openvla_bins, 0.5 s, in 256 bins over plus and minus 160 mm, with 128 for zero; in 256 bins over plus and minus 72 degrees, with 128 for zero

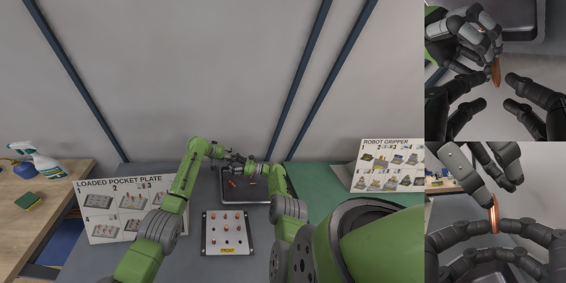R 88 116 847, -93 -18 31, 35 -66 67, 6, tips 18 -11 131, 18 11 131, -18 6 130, -18 -6 130. L 72 72 815, 53 21 82, -85 8 52, 22, tips 18 19 147, 18 -19 147, -18 -18 146, -18 18 146. Base. Camera 774, 0 -73 -68

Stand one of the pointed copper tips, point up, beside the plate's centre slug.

128 128 128 128 128 128 0 128 128 128 128 128 128 128 128 128 128 128 128 132 130 135 128 128 127 7 128 121 128 128 137 128 128 134 128 128 123 128 128 128 128
